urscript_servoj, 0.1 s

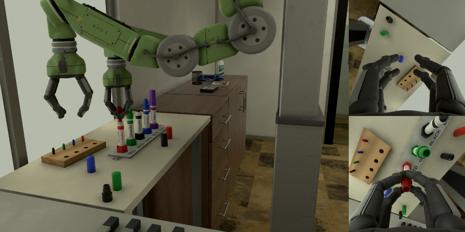R joints -34 -17 83 40 131 133 -45, 433 38 142, 0 0 -100, -87 -50 0, 0, tips 19 -7 146, 18 4 146, -18 6 147, -18 -4 147. L joints 11 -29 89 58 74 -163 -88, 444 269 204, 0 0 -100, 87 50 0, 31, tips 19 23 147, 18 -24 146, -18 -24 146, -18 24 147. Torso joints 778. Base. Camera -81 947 398, 32 -91 -25, -94 -33 -2
servoj([-0.5926, -0.3006, 1.4451, 0.6968, 2.2784, 2.3255, -0.7921]) # right
rq_move(255) # right
set_thumb([0.019, -0.007, 0.146]) # right
set_index([0.018, 0.004, 0.146]) # right
set_middle([-0.018, 0.006, 0.147]) # right
set_ring([-0.018, -0.004, 0.147]) # right
servoj([0.1945, -0.5043, 1.5575, 1.0055, 1.2839, -2.8481, -1.5318]) # left
rq_move(192) # left
set_thumb([0.019, 0.023, 0.147]) # left
set_index([0.018, -0.024, 0.146]) # left
set_middle([-0.018, -0.024, 0.146]) # left
set_ring([-0.018, 0.024, 0.147]) # left
set_torso([0.778])
set_base([0.000, 0.000, 0.0000])

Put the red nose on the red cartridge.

servoj([-0.5871, -0.3149, 1.4371, 0.6960, 2.3168, 2.2778, -0.7637]) # right
set_thumb([0.018, 0.004, 0.141]) # right
set_index([0.018, -0.013, 0.138]) # right
set_middle([-0.018, -0.011, 0.138]) # right
set_ring([-0.018, 0.012, 0.138]) # right
servoj([0.1943, -0.5015, 1.5441, 1.0152, 1.2790, -2.8430, -1.5365]) # left
set_thumb([0.019, 0.024, 0.146]) # left
set_index([0.018, -0.025, 0.146]) # left
set_torso([0.781])
set_base([0.000, 0.000, -0.0001])
